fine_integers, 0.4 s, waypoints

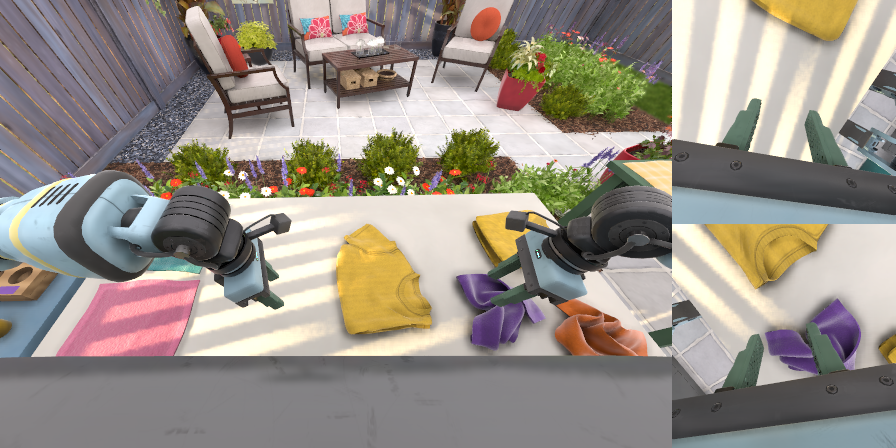R 340 -313 943, 1 26 -97, 94 -33 -8, 49. L 337 118 942, 0 -26 -97, -94 -32 9, 51. Base. Head 0 52. Camera 161 0 1362, 62 0 -78, 0 -100 0
33988,-31260,94313,-23957,-16728,-2294,4914,33654,11843,94162,23799,-16891,2233,5057,0,0,0,-13,8990

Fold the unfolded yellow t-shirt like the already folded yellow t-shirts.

33988,-31060,94313,-24141,-16418,-2261,4914,34453,11242,94162,24033,-16600,2282,5057,0,-14,0,13,8983
